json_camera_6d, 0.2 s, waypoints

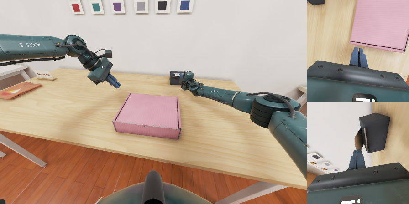R 198 -189 728, -18 -57 80, 0 82 58, 0. L -179 -84 506, 47 53 71, -15 84 -52, 3. Base. Head 0 38. Camera 1188, 0 -79 -62
{"right": {"position": [0.198, -0.189, 0.728], "rotation": [0.983, -0.108, 0.147, 0.003, 0.815, 0.579], "gripper": 0.000}, "left": {"position": [-0.179, -0.084, 0.506], "rotation": [0.871, -0.133, -0.473, -0.155, 0.839, -0.521], "gripper": 0.003}, "base": [0.000, 0.000, 0.000], "head": [-0.001, 0.663]}

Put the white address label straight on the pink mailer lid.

{"right": {"position": [0.191, -0.196, 0.686], "rotation": [0.985, -0.102, 0.141, 0.002, 0.815, 0.579], "gripper": 0.000}, "left": {"position": [-0.179, -0.084, 0.506], "rotation": [0.871, -0.133, -0.472, -0.155, 0.839, -0.521], "gripper": 0.007}, "base": [0.000, 0.000, 0.000], "head": [-0.001, 0.666]}
